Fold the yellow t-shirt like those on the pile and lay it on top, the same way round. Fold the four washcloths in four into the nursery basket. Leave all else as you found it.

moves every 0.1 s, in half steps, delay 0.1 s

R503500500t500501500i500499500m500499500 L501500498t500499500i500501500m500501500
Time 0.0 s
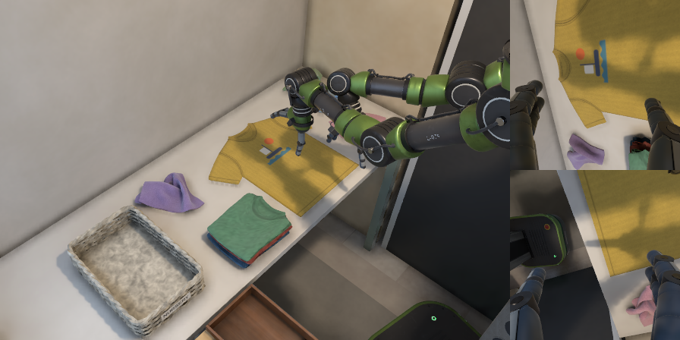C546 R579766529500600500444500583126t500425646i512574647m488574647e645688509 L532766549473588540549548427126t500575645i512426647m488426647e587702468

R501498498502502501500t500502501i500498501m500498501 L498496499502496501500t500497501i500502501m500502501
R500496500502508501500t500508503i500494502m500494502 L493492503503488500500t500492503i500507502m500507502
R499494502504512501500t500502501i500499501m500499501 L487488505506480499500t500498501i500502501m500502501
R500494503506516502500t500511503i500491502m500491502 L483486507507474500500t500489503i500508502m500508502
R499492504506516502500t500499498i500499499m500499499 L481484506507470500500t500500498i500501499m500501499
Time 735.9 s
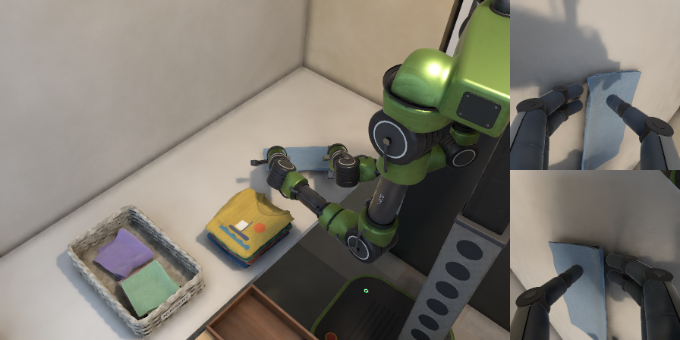C546 R571800546496584553506553416030t500476646i512523647m488523647e659751517 L522800543496584554494446584029t500524646i512477647m488477647e579751432

hold
R501496498 L501494498500502500500t500501500
R501488498498502499500 L501486498498504499500i500499500m500499500
R501478498494502498500 L500474497496506499500
R503468500490502498500 L500464497493508500500
R503462500485502497500 L501458496490512500500
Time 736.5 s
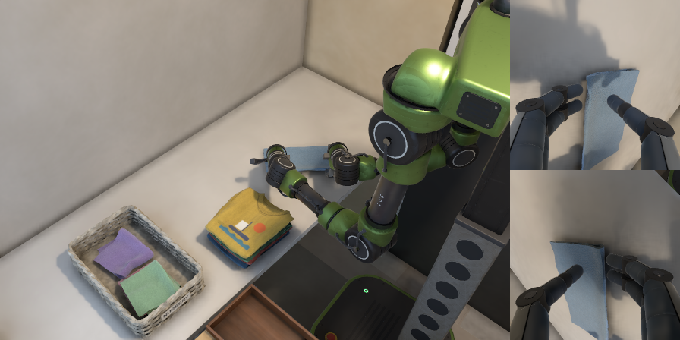C546 R571798546496585552505552415030t500476646i512523647m488523647e659751517 L522798543498585553496447585031t500525646i512476647m488476647e579751432

R503456500482502497500 L501456496487514501500t500501500m500499500
R503456500481502499500 L501460496487514501500
R503456500482502502500 L500468497487516501500i500499500
R505460506482502505500 L502478501487516501500
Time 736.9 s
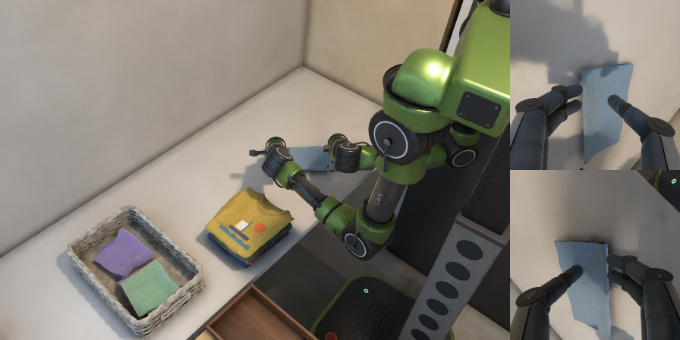C546 R571792546498590544505544410030t500476646i512523647m488523647e659751517 L522791542501588548502452588032t500525646i512476647m488476647e577751434

R508464510481502506500 L502484504487518501500t500501500m500499500
R511466522480502508500 L507490507487522501500
R517466531476502510500 L511492512486524502500i500499500
R522466545475504512500 L517496517486528502500
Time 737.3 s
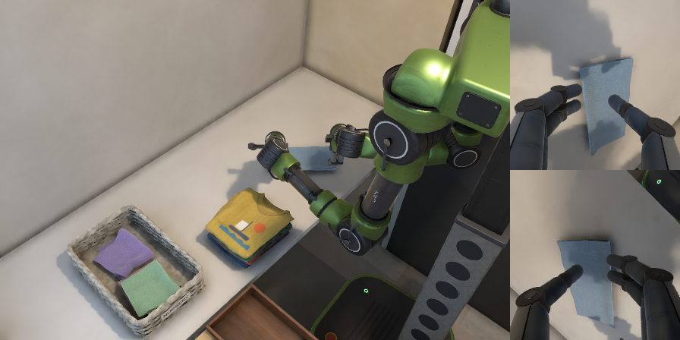C546 R573786548496594535503535406030t500476646i512523647m488523647e661751516 L523789543505591542511458590034t500526646i512475647m488475647e574751438

R526468553474504513500 L519496521485530504500
R532470562472506512500 L524496524485534504500
R536470567471506514500 L524496529485536504500t500501500m500499500
R538470571471506514500 L527496531485538504500
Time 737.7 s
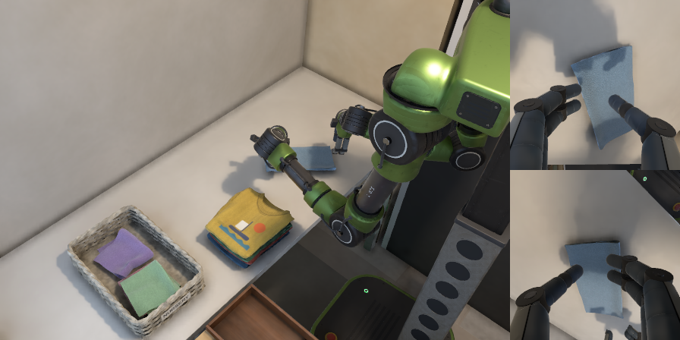C546 R576782555490597520499520402030t500476646i512523647m488523647e664750514 L526788546509594533526466590035t500526646i512474647m488475647e570750443

R540470572472506515500 L529496532487540505500i500499500
R541472570474506513500 L531496532487542505500
R539472569475508514500 L531498532485542507500
R540474565476508513500 L531498532487542508500
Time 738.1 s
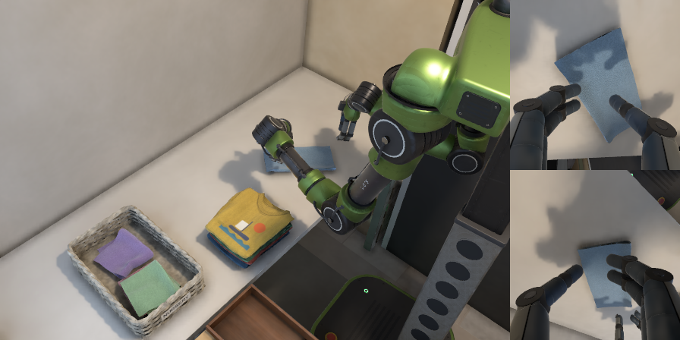C546 R582777566484599505495505400030t500476646i512523647m488523647e664750510 L530788551512596524545473585036t500527646i512474647m488474647e565747451

R539476559478508511500 L530498531487542508500t500501500i500499500m500499500
R538476554480508511500 L528498530488540506500
R539476549481510509500 L525498527490540508500
R538476546483512510500 L523498523490538508500
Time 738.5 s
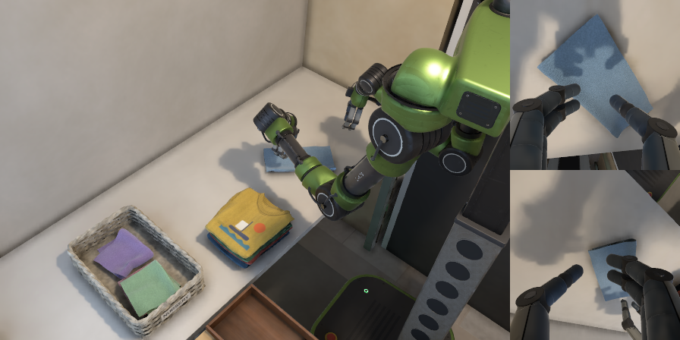C546 R587773575478597494491492401030t500476646i512523647m488523647e659751509 L534788555513598514564481575038t500528646i512473647m488473647e562744460

R540476548483514510500 L519498521491536509500
R542476549482516512500 L518500515494536508500
R542476549482516512500 L517502514494536508500t500501500i500499500m500499500
R542476549482518512500 L516506512496538509500
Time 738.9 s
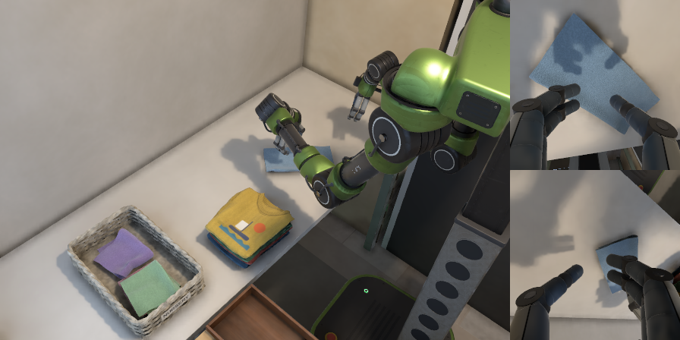C546 R593770582471595487484482403030t500476646i512523647m488523647e655751511 L537788558510599508578487561038t500528646i512473647m488473647e560741467

R542478549482518512500 L516510509496538509500
R542478549483520510500 L516514509496540509500
R541478546483520510500 L517516507496540509500
R539478542486520510500 L518518505495542511500
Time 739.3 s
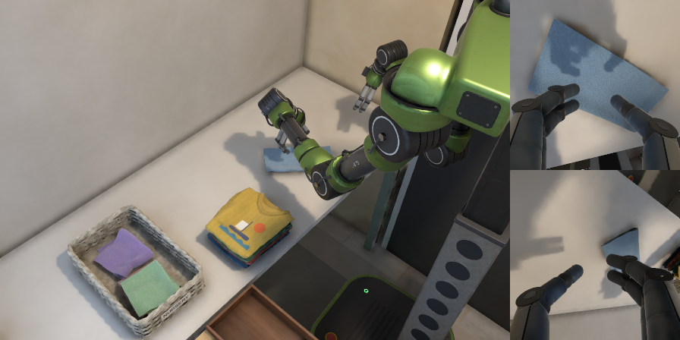C546 R599766590464591481477471407030t500476646i512523647m488523647e651751516 L539789560507600504589492545040t500529646i512472647m488472647e559738472

R536480540486518510500 L517518504495540511500
R534482536489518509500 L517518504496538509500
R531484532489516509500 L515518503497536508500t500501500i500499500m500499500
R528486527490514508500 L512518501498532506500
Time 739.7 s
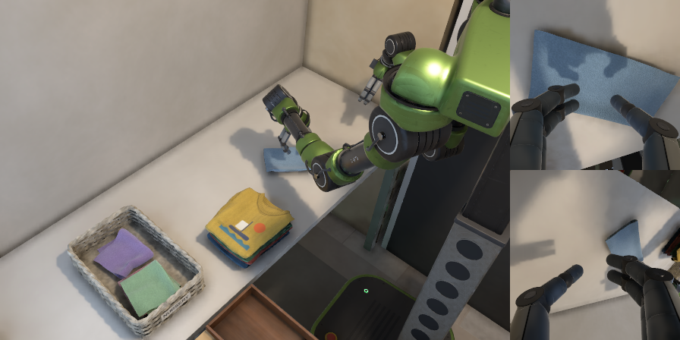C546 R604763596457588478469463412030t500476646i512523647m488523647e648751522 L541792561502600500597498525040t500529646i512472647m488472647e559736477

R524488522491512506500 L512516501498528506500
R517492517495510504500 L510512500499520504500
R512494511496506502500 L507508500499514504500
L504504498
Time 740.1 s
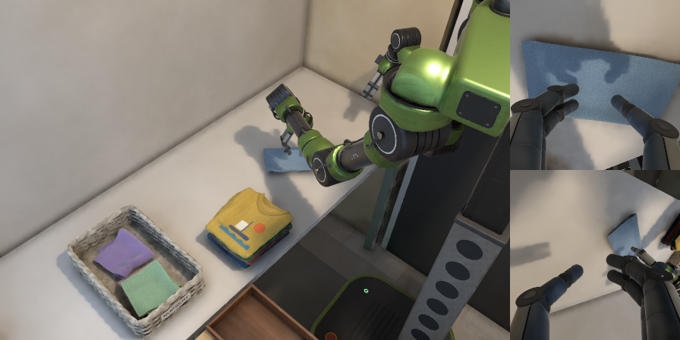C546 R607762600453585477465458416030t500476646i512523647m488523647e648751526 L543795561499600499599501511041t500530646i512471647m488471647e560734480

R504498501499502502500
hold
hold
R501500498
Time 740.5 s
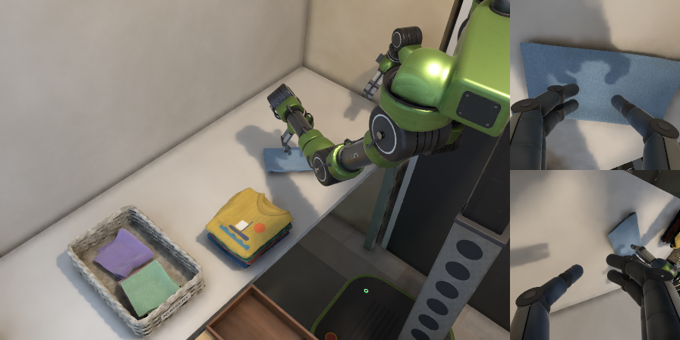C546 R608761601452585477465457417030t500476646i512523647m488523647e648750527 L543795561498600499600502509041t500530646i512471647m488471647e560734481

hold
Lt500501500i500499500m500499500
L501504498
L500508500t500502500i500498500m500498500
L502514501
L503518502t500502500i500497500m500497500
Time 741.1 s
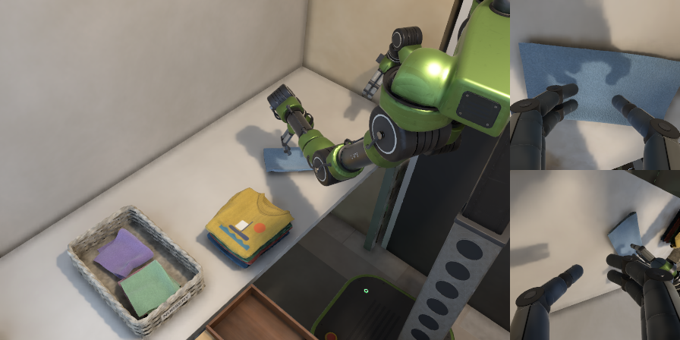C546 R608761601452585477464457417030t500476646i512523647m488523647e648750527 L543796561498600499600502509044t500531646i512470647m488470647e560734481

L503522502i500498500
L502522501
L502522501
L501520498
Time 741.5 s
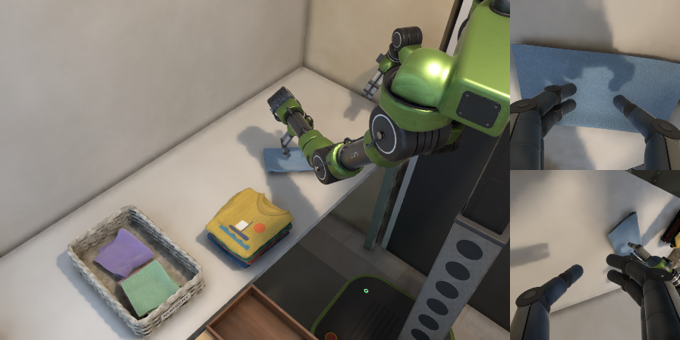C546 R608761601452585477464457417030t500476646i512523647m488523647e648750527 L543799562498600499600502509047t500532646i512468647m488468647e560733481

L501520498
L501520498
L501518498
L501516498
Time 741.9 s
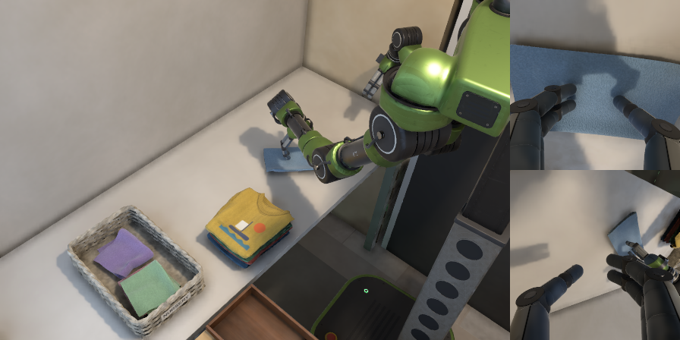C546 R608761601452585477464457417030t500476646i512523647m488523647e648750527 L543802562498600499600502509047t500532646i512468647m488468647e560733482

L501512498
L500510497
hold
Lt500501500
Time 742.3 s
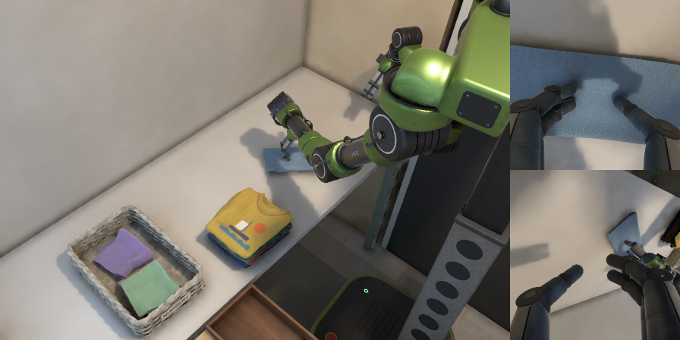C546 R608761601452585477464457417030t500476646i512523647m488523647e648750527 L543803562498600499600502509047t500532646i512468647m488468647e559732482

Lt500501499
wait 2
Lt500501500
Lm500501500
Lt500496499i500504499m500504499
Lt500492499i500507499m500507499
Lt500489498i500509498m500509498
Lt500488498i500510498m500510498
L502502497i500508499m500508499
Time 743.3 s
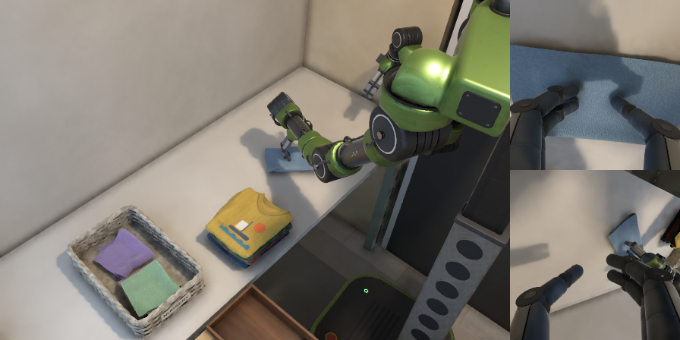C546 R608761601452585477464457417030t500476646i512523647m488523647e648750527 L543804562498600499600502509036t500527644i512473646m488473646e559732482

Lt500496500i500504500m500504500
Lt500501501i500500501m500500501
Lt500506502i500495501m500496501
Lt500508502i500493501m500494501
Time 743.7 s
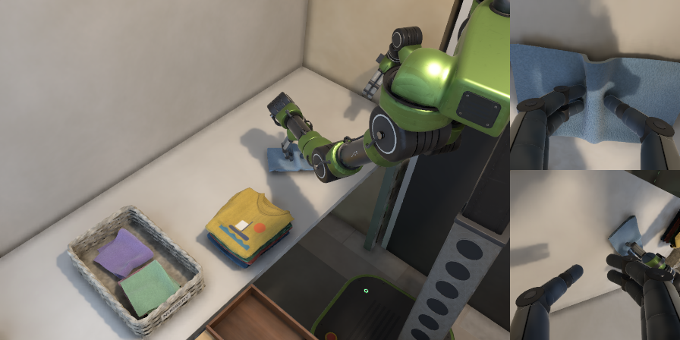C546 R608761601452585477464457417030t500476646i512523647m488523647e648750527 L543804562498600499600502509024t500520643i512479645m488479645e559733482

Lt500508502i500493501m500493501
Lt500507502i500494502m500494502
Lt500504502i500497502
Lt500501501i500498501m500498501
Lt500496499i500503499m500503499
